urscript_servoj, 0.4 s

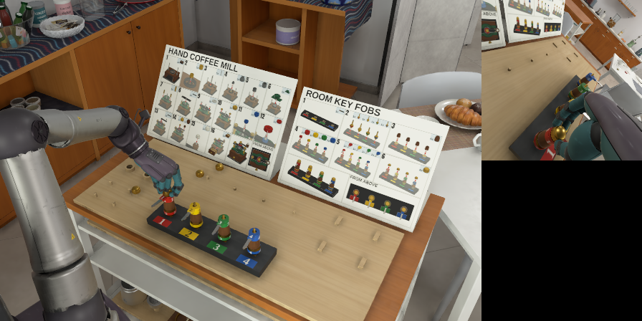R joints -71 26 -35 97 -23 71 111, 443 205 944, 0 0 -100, 43 -90 0, 16, tips 8 30 123, 25 59 125, 6 63 125, -10 43 56, -22 41 51. Torso joints 585. Base. Camera -104 -610 1783, 56 55 -61, 69 -72 -1
servoj([-1.2320, 0.4546, -0.6192, 1.6972, -0.4003, 1.2320, 1.9426])
rq_move(213)
set_thumb([0.008, 0.030, 0.123])
set_index([0.025, 0.059, 0.125])
set_middle([0.006, 0.063, 0.125])
set_ring([-0.010, 0.043, 0.056])
set_little([-0.022, 0.041, 0.051])
set_torso([0.585])
set_base([0.000, 0.000, 0.0000])

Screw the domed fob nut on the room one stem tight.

servoj([-1.2299, 0.4549, -0.6190, 1.6962, -0.3972, 1.2356, 1.9416])
rq_move(194)
set_thumb([0.007, 0.026, 0.123])
set_index([0.025, 0.064, 0.126])
set_middle([0.006, 0.068, 0.125])
set_ring([-0.010, 0.042, 0.057])
set_little([-0.021, 0.041, 0.051])
